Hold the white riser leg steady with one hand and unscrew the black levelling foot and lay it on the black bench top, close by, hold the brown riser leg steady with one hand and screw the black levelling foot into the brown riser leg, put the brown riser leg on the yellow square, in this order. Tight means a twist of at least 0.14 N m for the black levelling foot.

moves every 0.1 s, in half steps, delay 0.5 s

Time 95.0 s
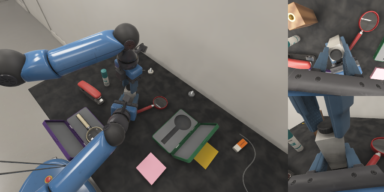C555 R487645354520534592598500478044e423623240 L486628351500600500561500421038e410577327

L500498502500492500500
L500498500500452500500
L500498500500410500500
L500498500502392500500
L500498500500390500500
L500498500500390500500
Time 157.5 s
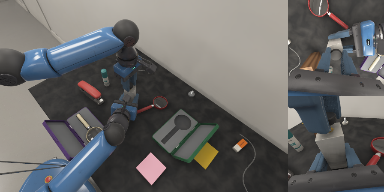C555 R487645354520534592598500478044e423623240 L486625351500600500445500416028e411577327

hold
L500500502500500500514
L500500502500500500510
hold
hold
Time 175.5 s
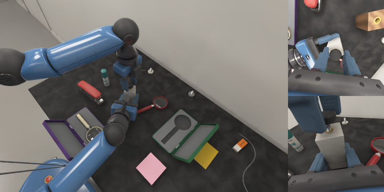C555 R487645354520534592598500478044e423623240 L486625351500600500571500571038e411577327

L500500500500612498500
L500502500500612500500
L500500500500604500462
L500500500500564500500
L500500500500522500500
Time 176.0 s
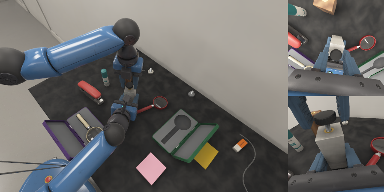C555 R487645354520534592598500478044e423623240 L486625351500600500596500473038e411576327

hold
hold
hold
L500500502500492500500
L500498502502452500500
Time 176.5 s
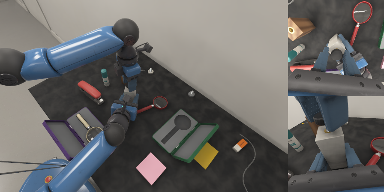C555 R487645354520534592598500478044e423623240 L486625351500600500546500411038e411577327

L500498502502410500500
L500498502500392500500
L500496502500388500500
L500496500502388500500
L500494500502388500500
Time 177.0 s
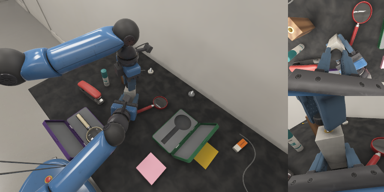C555 R487645354520534592598500478044e423623240 L486625350500600500552500414028e411577327

L500494500500390500500
L500494502500390500500
L500494502500388500500
L500494500500388500500
L500494500500388500500
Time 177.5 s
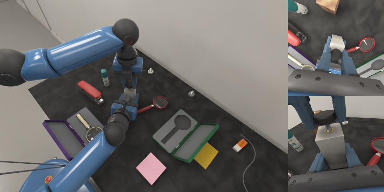C555 R487645354520534592598500479044e423623240 L486625350500600500600500500028e411577327

L500494500500388500500
L500494500500390500500
L498494500500388500500
L498494500500388500500
L500494500500388500500
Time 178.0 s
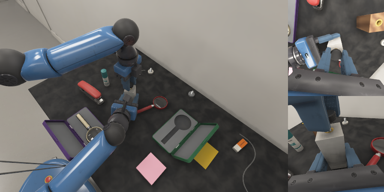C555 R487645354520534592598500478044e423623240 L486625351500600500549500587028e410577327

L500494500500388500500
L500494500500390500500
L500494500500390500500
L500494502500388500500
L498494502500388500500
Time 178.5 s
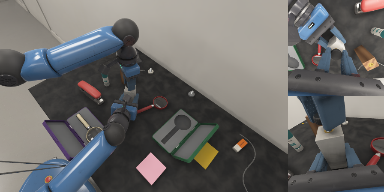C555 R487645354520534592598500479044e423623240 L486625351500600500448500585028e410577327

L498494502500388500500
L498494500500388500500
L500494500500388500500
L500494500500390500500
L500494500500390500500
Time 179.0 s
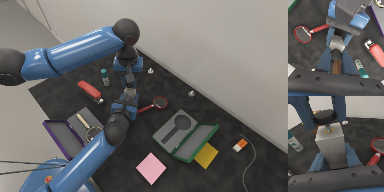C555 R487645354520534592598500478044e423623240 L486625351500600500400500496028e411577327

L498494500500388500500
L498494500502396500500
L498496500500436500500
L500496500500478500500
hold
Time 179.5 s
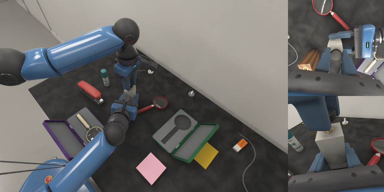C555 R487645354520534592598500479044e423623240 L486624351500600500454500411028e411577327

hold
L500494500500500500514
L498494500500500500510
hold
hold
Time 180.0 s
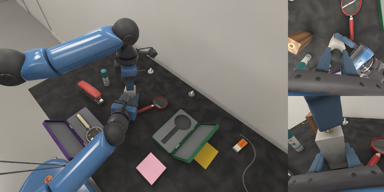C555 R487645354520534592598500478044e423623240 L486624351500600500513500401028e411577327

hold
hold
L500502500500526500500
L500502500500570500500
L500502500500600500500
L500502500500610500500
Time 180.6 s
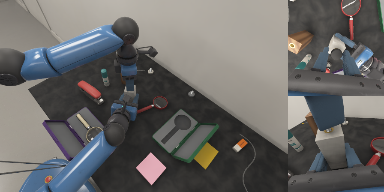C555 R487645354520534592598500478044e423623240 L486624351500600500513500401038e411577327

L500500500500612500500
L500500500500612500500
L500500500500610500500
L500500500500612500500
L500500500500612500500
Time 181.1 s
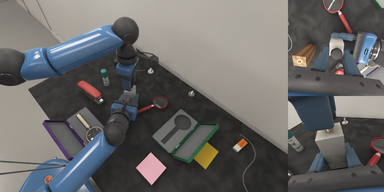C555 R487645354520534592598500478044e423623240 L486624351500600500459500409038e411577327

L500500500500612500500
L500500500500610500500
L500500500500610500500
L500500498500610500500
L500500498500612500500
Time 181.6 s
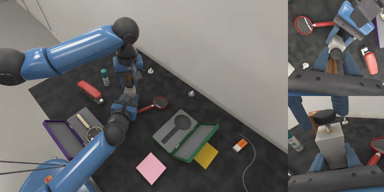C555 R487645354520534592598500478044e423623240 L486624351500600500400500492038e411577327

L500500500500612500500
L500500500500612500500
L500500500500612500500
L500500500500610500500
L500500500500610500500
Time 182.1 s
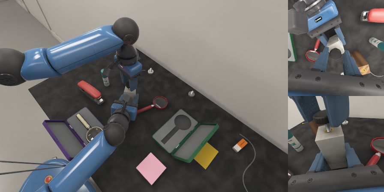C555 R487645354520534592598500478044e423623240 L486624351500600500444500583038e411577327

L502500500500612500500
L502500500500612500500
L500500500500612500500
L500500500500610498500
L500500500500610498500
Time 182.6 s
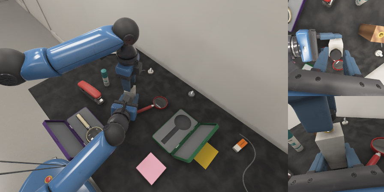C555 R487645354520534592598500478044e423623240 L486624351500600500545500589038e411577327

L500500500500610500500
L500502500502612500500
L500500500500612500500
L500500500500612500500
L500500502500586500462
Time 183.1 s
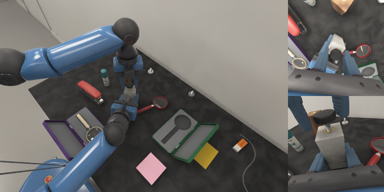C555 R487645354520534592598500478044e423623240 L486624351500600500600500504038e411577327

L500500500500540500500
hold
hold
hold
hold
